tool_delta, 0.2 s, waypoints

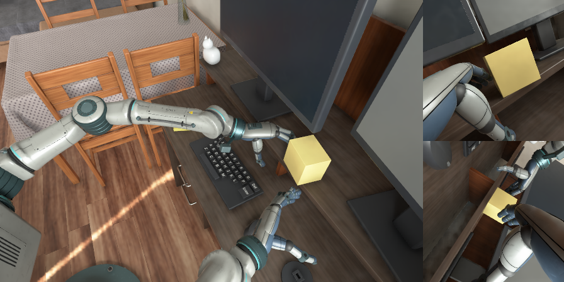R 191 556 231, 98 20 5, -5 0 100, 93, tips 15 -22 116, 21 116 111, 4 117 116, -13 117 112, -29 113 90. L 185 596 466, 55 80 -25, -83 53 -14, 93, tips 15 10 122, 22 -103 119, 4 -105 123, -13 -106 119, -28 -102 98. Camera 745, -2 75 66, 100 2 0

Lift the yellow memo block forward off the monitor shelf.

R500500500t500500500i500500500m500500500r500500500l501499500 L518497508500500500500t500500500i501504501
